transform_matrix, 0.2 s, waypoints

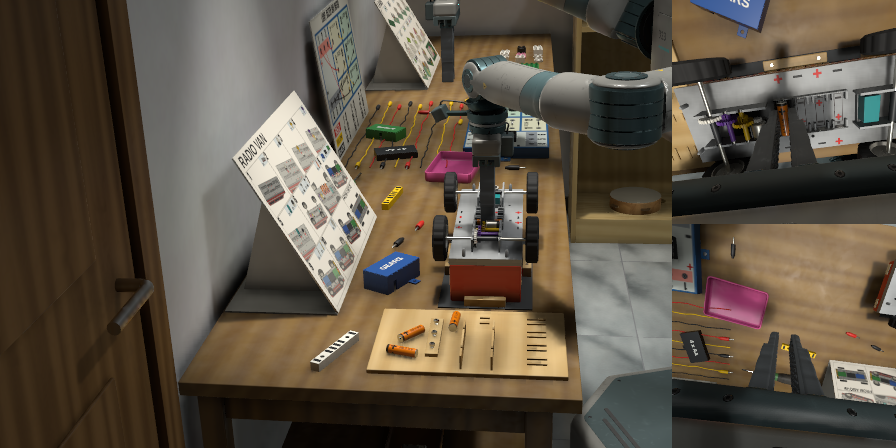R 488 -324 268, 0 0 -100, 35 94 0, 16. L 547 125 106, 0 0 -100, -35 -94 0, 13. Base. Camera 1076 1739 760, -14 -92 -36, -98 18 -6
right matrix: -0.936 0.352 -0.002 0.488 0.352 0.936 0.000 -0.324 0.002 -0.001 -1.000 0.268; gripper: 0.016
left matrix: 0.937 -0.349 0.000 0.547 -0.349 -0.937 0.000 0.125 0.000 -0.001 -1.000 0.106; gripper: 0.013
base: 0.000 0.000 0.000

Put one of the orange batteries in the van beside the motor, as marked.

right matrix: -0.936 0.353 -0.001 0.488 0.353 0.936 -0.001 -0.324 0.001 -0.001 -1.000 0.268
left matrix: 0.937 -0.349 0.001 0.547 -0.349 -0.937 0.000 0.125 0.001 -0.001 -1.000 0.102; gripper: 0.000
